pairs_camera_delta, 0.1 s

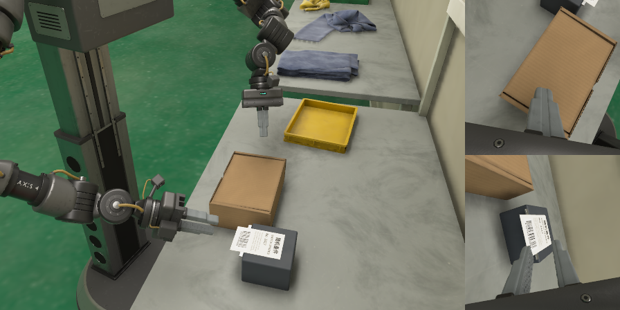R -49 156 875, 94 22 24, 33 -73 -60, 26. L 88 -63 1100, 5 100 4, -100 5 -7, 0. Base. Camera 750, 0 -82 -57

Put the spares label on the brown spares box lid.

R: position x=+2 y=+4 z=+3 rotation rx=-0.5 ry=+0.9 rz=-1.2 | L: position x=+0 y=+0 z=+0 | base forward=+0 left=+0 turn_left=+0.0
